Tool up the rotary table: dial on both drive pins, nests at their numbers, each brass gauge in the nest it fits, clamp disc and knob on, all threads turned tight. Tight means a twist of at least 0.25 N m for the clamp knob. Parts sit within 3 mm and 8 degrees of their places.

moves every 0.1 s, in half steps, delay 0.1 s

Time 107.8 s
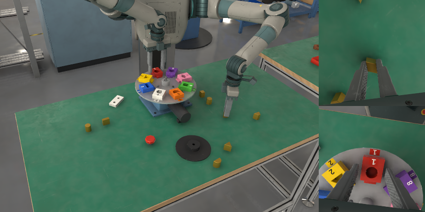C538 R499692570499600500589501545059e429584547 L584722518500600500488500401020e637621577

R458440454500532500500
R435466427500548500500
R416486406500562500473e395514528 L498494500
R403502394500570500500e397522528 L498480500
R399510388498574500500 L496458502500502500500
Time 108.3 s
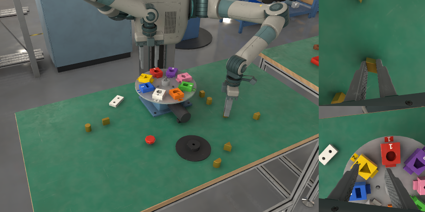C538 R488682557500600500599500517041e412581554 L584722518500600500488500401020e637621577

R399518388498576500500 L492426506500506500500e498462508
R401528388498576502500 L485402515500514500500e499446514
R403540390498574502500e434562503 L459392534500536500500
R405552392498572502500e442576494 L432392555502558500500
R407562394498568502500e442592490 L409400572502580500500
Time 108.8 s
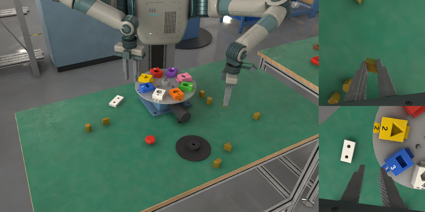C538 R468688533500600501593500463032e394588559 L580706521500600499475499403020e637612579

R408570398498568502500e454588490 L395406581502590500500
R412572400498566502500e466578489 L390414589502598500500
R414574404498564502500e471582487 L390416591502600500500
R422572411498558502500e479578487 L388424591502602500500
R435572425498550502500 L388434591502602500500
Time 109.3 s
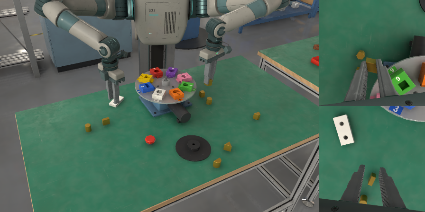C538 R449702512500600502565501424032e383606557 L558687538500600499421500439020e632601579

R454562444496538502500 L388450591502600500500
R472550465496524500500 L394470587502596502500e434484459
R487530483 L413502572502580502500e438498457
R496514494 L434530555502560502500
L461548534500534502500
